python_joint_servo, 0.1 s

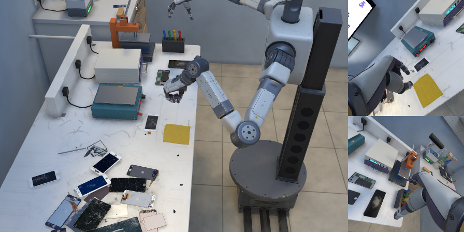R joints 80 45 -54 105 -121 97 -131, 589 -209 288, 0 0 -100, 100 0 0, 96, tips 15 -12 123, 21 106 124, 4 106 125, -13 107 122, -28 104 102. L joints 26 60 -4 124 56 -93 31, 489 355 195, 0 0 -100, -100 0 0, 4, tips 15 -27 125, 21 -62 126, 5 -31 82, -8 -26 83, -20 -35 98. Torso joints 640. Base. Camera 163 1639 1301, 18 -72 -67, -97 -24 -1
right.servo_j([1.391, 0.777, -0.946, 1.840, -2.111, 1.689, -2.295])
right.gripper.move(0.096)
right.move_thumb(0.015, -0.012, 0.123)
right.move_index(0.021, 0.106, 0.124)
right.move_middle(0.004, 0.106, 0.125)
right.move_ring(-0.013, 0.107, 0.122)
right.move_little(-0.028, 0.104, 0.102)
left.servo_j([0.448, 1.046, -0.072, 2.158, 0.985, -1.630, 0.535])
left.gripper.move(0.004)
left.move_thumb(0.015, -0.027, 0.125)
left.move_index(0.021, -0.062, 0.126)
left.move_middle(0.005, -0.031, 0.082)
left.move_ring(-0.008, -0.026, 0.083)
left.move_little(-0.020, -0.035, 0.098)
torso.move(0.640)
base.move(0.000, 0.000, 0.000)

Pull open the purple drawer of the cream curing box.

right.servo_j([1.392, 0.774, -0.947, 1.838, -2.112, 1.691, -2.295])
left.servo_j([0.443, 1.047, -0.068, 2.157, 0.987, -1.626, 0.534])
left.move_middle(0.005, -0.033, 0.077)
left.move_ring(-0.008, -0.027, 0.078)
left.move_little(-0.017, -0.033, 0.094)
base.move(-0.006, 0.036, -0.106)
